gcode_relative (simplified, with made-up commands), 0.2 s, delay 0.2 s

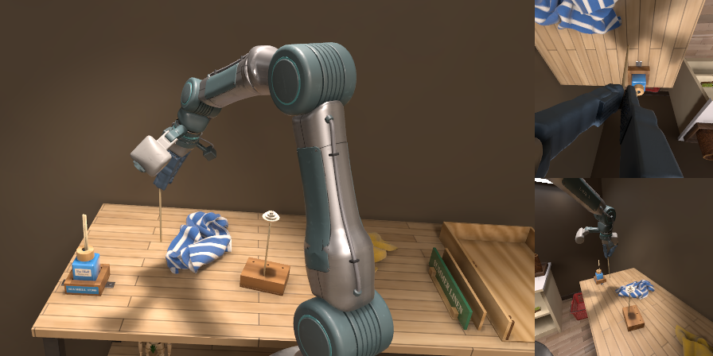R 487 373 303, 12 38 -92, -94 33 1, 3. Base. Camera -590 187 853, 90 -6 -44, -2 -100 8

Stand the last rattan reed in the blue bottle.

G91 G1 X-5.2 Y29.7 Z0.6 A-0.4 B0.1 C-8.3 S0.0
